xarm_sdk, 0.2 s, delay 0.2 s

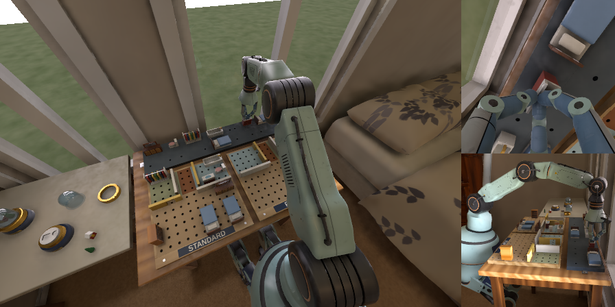R 609 -196 64, 0 0 -100, -100 7 0, 0, tips 0 -9 146, 5 4 145, -4 4 145. Base. Camera 49 177 602, 54 -27 -80, -44 -90 0
arm.set_servo_cartesian([609.4, -195.8, 63.9, 180.0, -0.1, -94.1])
arm.set_gripper_position(0)
arm.move_thumb(0.0, -9.2, 145.7)
arm.move_index(5.3, 4.2, 145.3)
arm.move_middle(-4.3, 4.3, 145.3)
base.move(0.0, 0.0, 0.0)

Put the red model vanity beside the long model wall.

arm.set_servo_cartesian([582.2, -185.4, 113.1, 180.1, -0.2, -78.2])
arm.set_gripper_position(240)
arm.move_thumb(0.0, 20.2, 123.6)
arm.move_index(-28.5, -16.7, 110.8)
arm.move_middle(28.0, -15.8, 111.0)
